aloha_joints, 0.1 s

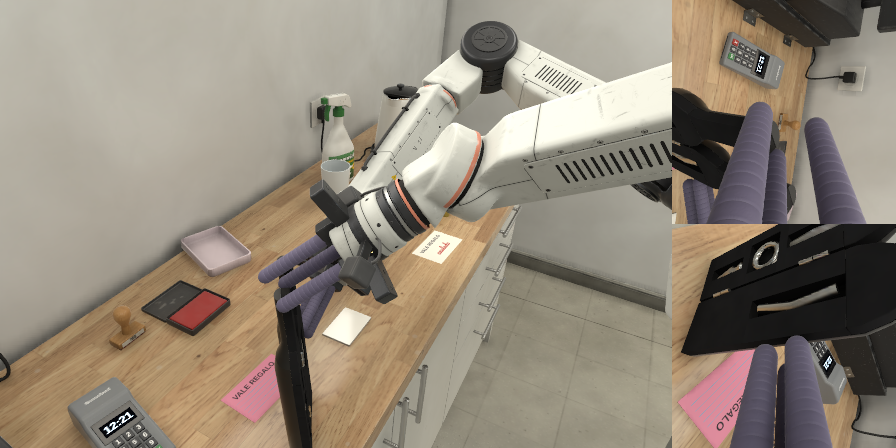R joints 129 58 26 107 37 -15 -44, 690 -230 137, 60 66 -45, 3 55 84, 9. L joints 143 -3 44 92 -83 -39 11, 733 -117 312, 78 -18 -60, 59 -10 80, 29. Torso joints 795. Camera 786 349 680, -21 -83 -52, -97 25 0
[2.494, -0.054, 0.761, 1.598, -1.449, -0.676, 0.185, 0.25, 2.257, 1.015, 0.455, 1.870, 0.651, -0.266, -0.771, 0.08, 0.795]

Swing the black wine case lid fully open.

[2.472, -0.060, 0.758, 1.590, -1.435, -0.676, 0.169, 0.15, 2.259, 1.016, 0.445, 1.854, 0.650, -0.290, -0.755, 0.00, 0.795]
